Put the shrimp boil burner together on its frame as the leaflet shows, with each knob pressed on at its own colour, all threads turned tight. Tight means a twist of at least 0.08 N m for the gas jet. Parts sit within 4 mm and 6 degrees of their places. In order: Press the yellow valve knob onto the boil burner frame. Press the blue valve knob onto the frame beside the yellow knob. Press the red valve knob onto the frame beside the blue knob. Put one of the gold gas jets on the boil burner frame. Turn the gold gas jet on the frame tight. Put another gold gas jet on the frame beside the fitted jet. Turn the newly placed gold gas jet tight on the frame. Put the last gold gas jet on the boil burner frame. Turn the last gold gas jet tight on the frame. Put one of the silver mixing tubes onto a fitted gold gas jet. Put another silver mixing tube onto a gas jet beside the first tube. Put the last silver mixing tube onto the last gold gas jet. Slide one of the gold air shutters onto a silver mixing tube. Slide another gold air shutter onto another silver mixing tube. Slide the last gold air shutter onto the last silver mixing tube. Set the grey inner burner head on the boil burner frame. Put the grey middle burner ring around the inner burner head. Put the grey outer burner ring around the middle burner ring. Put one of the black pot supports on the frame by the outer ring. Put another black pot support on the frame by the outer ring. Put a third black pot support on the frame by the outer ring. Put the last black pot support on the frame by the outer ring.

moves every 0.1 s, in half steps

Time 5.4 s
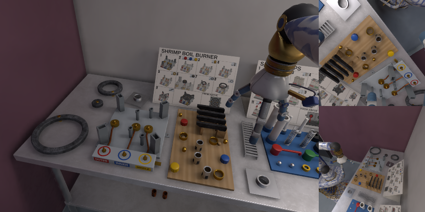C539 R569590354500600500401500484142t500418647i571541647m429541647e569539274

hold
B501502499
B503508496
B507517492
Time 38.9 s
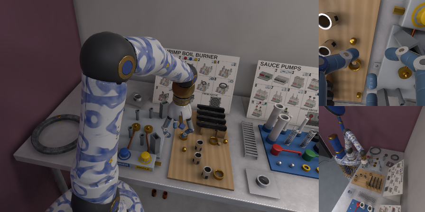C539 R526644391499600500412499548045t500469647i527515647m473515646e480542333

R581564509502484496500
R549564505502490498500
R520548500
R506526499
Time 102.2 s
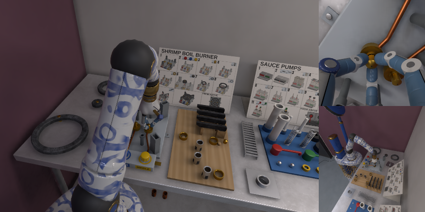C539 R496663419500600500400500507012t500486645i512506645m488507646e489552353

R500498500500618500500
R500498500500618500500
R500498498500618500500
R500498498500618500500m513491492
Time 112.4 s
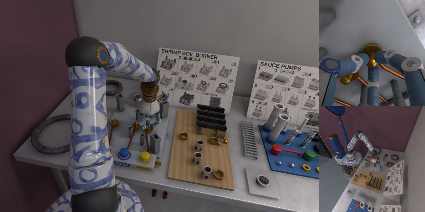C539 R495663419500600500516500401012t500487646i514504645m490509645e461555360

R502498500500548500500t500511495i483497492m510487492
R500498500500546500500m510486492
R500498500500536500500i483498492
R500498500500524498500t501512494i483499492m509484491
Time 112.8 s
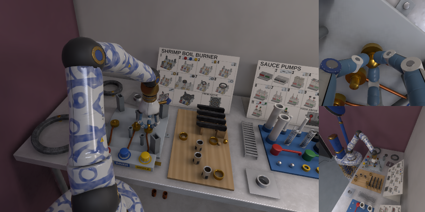C539 R496663419500600500486500401011t500487646i514503645m490510645e459556361

R500498498500516498500
R500500500500498500500t501511494i482500492m508483491
hold
Rt501511495i482501492m508482492
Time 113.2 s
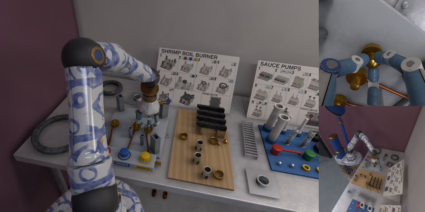C539 R496663419500600500486500401011t500487646i513504645m490509645e458556361

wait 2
Rt501510495i484501493m508484492
Rt500504498i494500497m504494497
Rt500499500i501500500m500501500
Rt500499500i501501500m499501500
Rt500498500i501501500m498501500
Rt500498500i501502500m498500500
Rt500497500i502502500m497501500
hold
Rt500498500i500502500m498500500
Rt500498500i500503500m498499500
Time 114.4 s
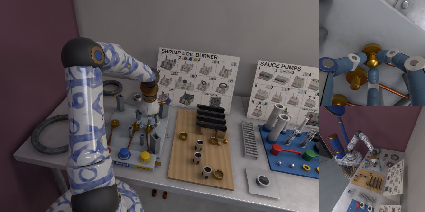C539 R495663419500600500486500401021t500482646i517507646m485511646e458556361

R500498500m498499500
R502478500i500502501m498499501
R508452497500498500500
R539436492500468500500i500501501
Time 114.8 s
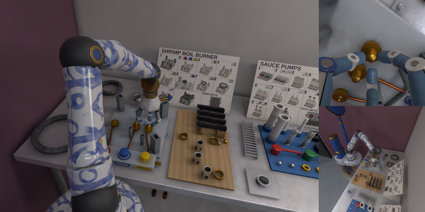C539 R496658419500600500486500401023t500481646i517509646m483510647e459554359

R577438487500428500500
R601456485498402500500
R605478484498392500500
R599492485500388500500
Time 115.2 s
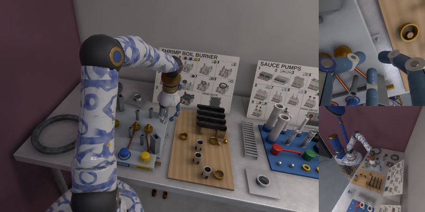C539 R518648415499600500557500418023t500481646i517510647m483510647e471552357

R595498485500386500500
R591500486500386498500
R587500486500386498500
R585498485500386500500
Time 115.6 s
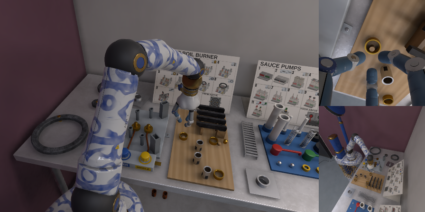C539 R537648412500600499599500488023t500481646i517510647m483510647e484554358

R585500485500386500500
R585500487500386500500
R587500486500386500500
R591500486500386500500
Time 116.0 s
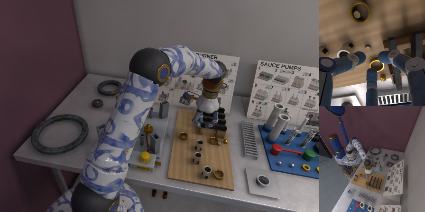C539 R553648410500600499581500558023t500481646i517510647m483510647e498558357

R595502485500386500500
R605510484500388500500
R611522482500396500500
R587534486502424500500
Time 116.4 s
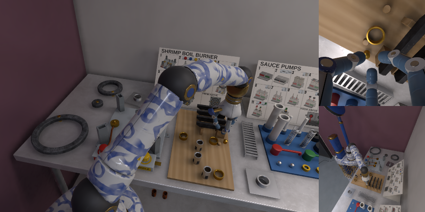C539 R578652406499600499507501600023t500481646i517510647m483510647e515568356

R551540492502456498500
R522528498502480498500
R508512499
R500502500
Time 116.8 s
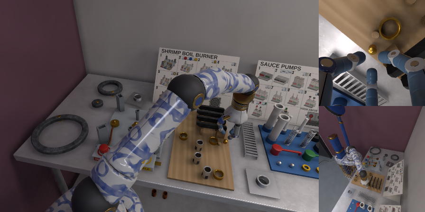C539 R583656405500600500493500600023t500481646i517510647m483510647e521573356

hold
hold
hold
R500516502
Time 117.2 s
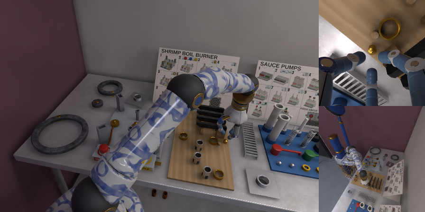C539 R582656405500600500493500600023t500481646i517510647m483510647e520573356

R502532504
R502544504498500500500
R500546502
R500540500500500498500
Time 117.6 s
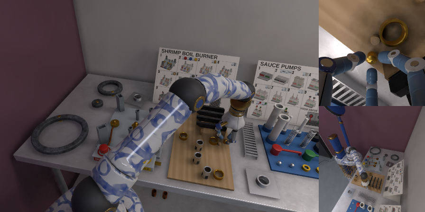C539 R583666406500600499493501600023t500481646i517510647m483510647e522577358

R500526500
R500512500
hold
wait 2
Rt500504501i495497500m505497500
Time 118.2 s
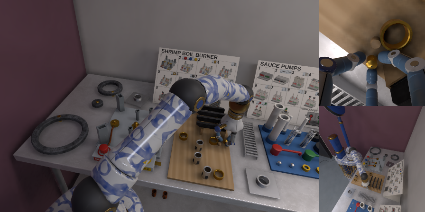C539 R583669406501600500493500600023t500481646i517510647m483510647e522578358

hold
Rt500505500i495497500m505497500
Rt500503498i496498498m504498498
Rt500508497i491495495m510494495
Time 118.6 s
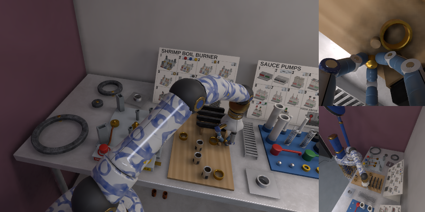C539 R583668406501600500493500600014t500485647i513507647m487507647e522578358

Rt500512494i485492491m515491491
R500486500t500513494i484491490m517490490
R500464500i484491490
R492436501500496500500m516491490
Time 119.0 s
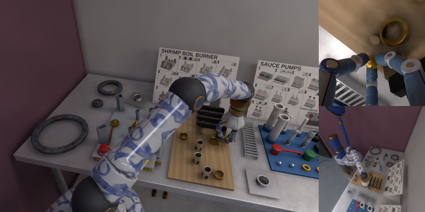C539 R583664406501600500493500600011t500486646i512507646m488507646e522576358

R480410502500488500500
R453414507500470500500i485491491
R419440511498452502500
R393468516498436502500
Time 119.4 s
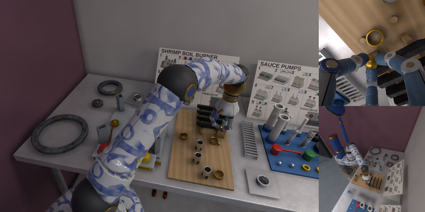C539 R570648408501600500467500594011t500486646i512507646m489507646e514566354

R381488519498424500500
R377498520498414500500
R377500520498406502500
R379500519498402502500
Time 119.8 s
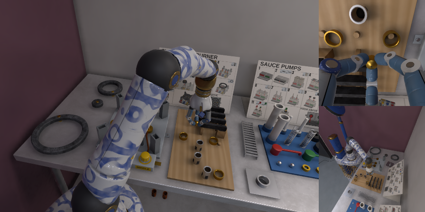C539 R547648411501600500421501562011t500486646i512507646m489507646e502555349

R381498519498398502500
R383498519498396502500
R383500519498396502500
R383500517498396502500
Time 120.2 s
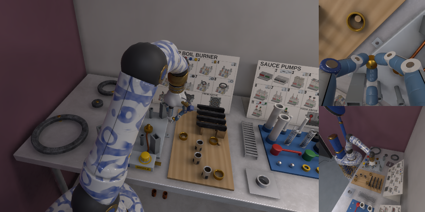C539 R519648416501600500402501481011t500486646i512506646m489507646e495551346

R383500519498394502500
R381500519498396502500
R381500519500398502500
R381500517500402502500
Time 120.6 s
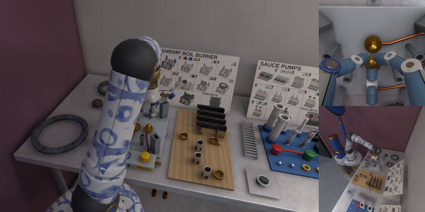C539 R493648420501600500443500418011t500486646i512506646m489507646e490549346

R381498519500406502500
R379500519500412500500
R379502519500420500500
R387516519500432502500
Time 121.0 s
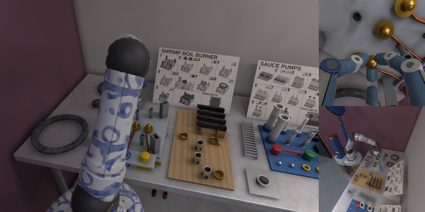C539 R467648424501600500503500400011t500486646i512506646m489507646e486551351

R401538517500446502500
R431554510500464502500
R468556504500484502500e508526535
R494540501e514518521
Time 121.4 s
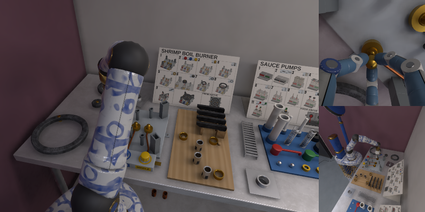C539 R455659426500600500525500403011t500486646i512506646m489507646e485556360

R500518500
hold
hold
hold
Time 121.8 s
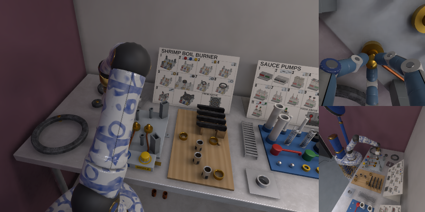C539 R455660426500600500525500403011t500486646i512506646m489507646e486557361

hold
R502504498
R502508498
R502510498
R500512498500506500500
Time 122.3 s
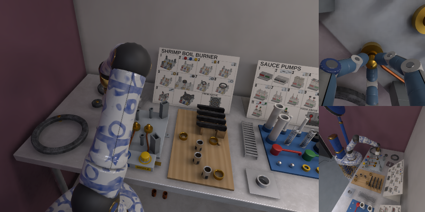C539 R456662425500600500525500403011t500486646i512506646m489507646e486558362

R500508500500534500500
R500504500500568500500
R502504500500594500500
R502504500500610500500
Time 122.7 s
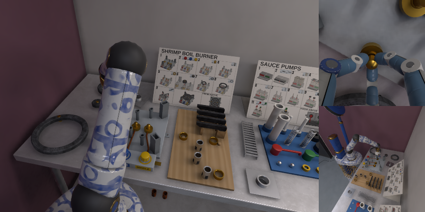C539 R455662425500600500481500402011t500486646i512506646m489507646e483556361

R502504500500618500500
R502504500500622500500
R502504500500622500500
R502504500500620500500
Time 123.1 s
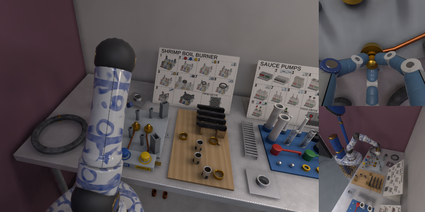C539 R455662425500600500413500451011t500486646i512506646m489507646e476555360

R502504498500620500500i484493492m514490491
R502504498500620500500
R502502498498620500500
R502502500500620500500
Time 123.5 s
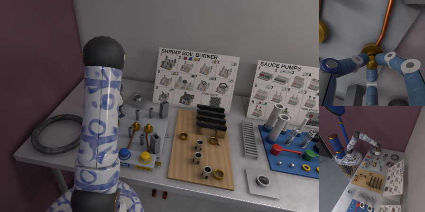C539 R456662425500600500403500526011t500487646i512507646m488507646e471554359

R500504500500620500500i485491491
R500504500500620500500
R502504500500620502500
R502502498500620500500
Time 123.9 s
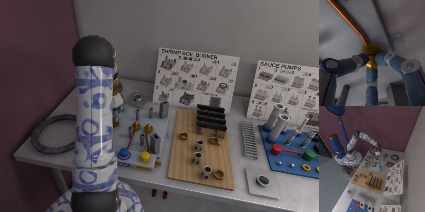C539 R456662425500600500468500595011t500487646i512507646m488507646e465553359

R500502500500620500500
R500504500500618500500
R500502500500618500500
R500502500500620500500
